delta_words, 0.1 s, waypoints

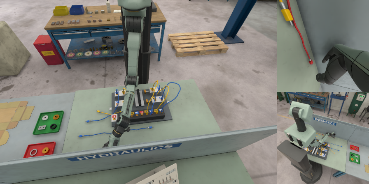R -242 957 225, -73 67 -13, 14 -4 -99, 30, tips 19 23 149, 19 90 150, 8 53 89, -13 48 79. Base. Camera 1033, -1 79 62, 100 1 0

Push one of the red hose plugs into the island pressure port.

R down 23 away 1 open 15t500490500i500510500m500500500r500500500 B500500500
